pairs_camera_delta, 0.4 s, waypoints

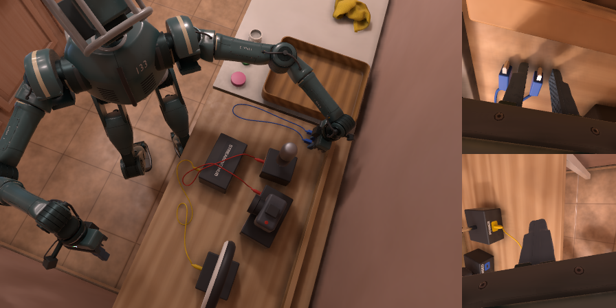R -360 288 908, 30 66 69, -92 0 39, 0. L 318 -45 1259, -25 24 94, -35 88 -32, 29. Base. Camera 1171, 5 -33 -94

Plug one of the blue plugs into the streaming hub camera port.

R: position x=+0 y=-1 z=+1 rotation rx=-0.1 ry=-0.1 rz=-0.4 grip=+1 | L: position x=+0 y=+0 z=-1 rotation rx=-0.4 ry=+0.1 rz=-0.6 grip=-29 | base forward=+0 left=+0 turn_left=+0.0
